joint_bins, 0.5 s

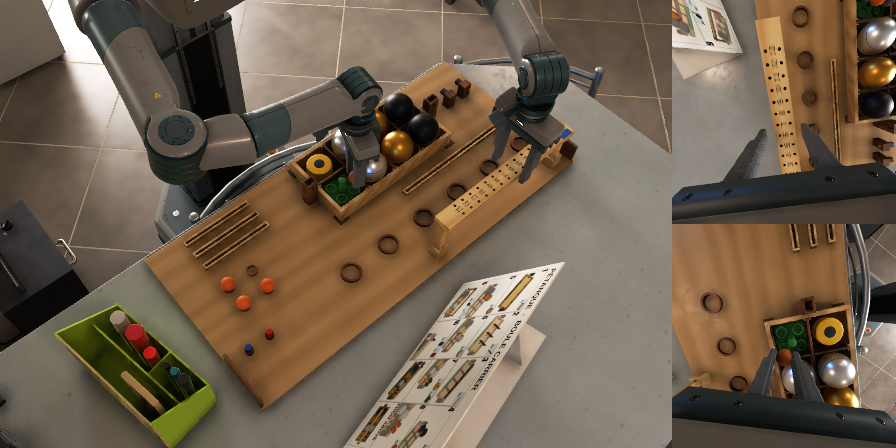R joints 84 17 -93 98 -97 85 12, 576 -9 995, 0 0 -100, -93 36 0, 28. L joints 86 19 -82 49 83 -93 -61, 799 213 1063, 0 0 -100, -100 1 0, 62. Torso joints 820. Base. Camera 1197 -598 2181, -40 34 -85, 65 76 0

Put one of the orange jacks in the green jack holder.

128 127 127 126 129 127 127 0 128 128 128 128 128 128 128 124 129 128 128 128
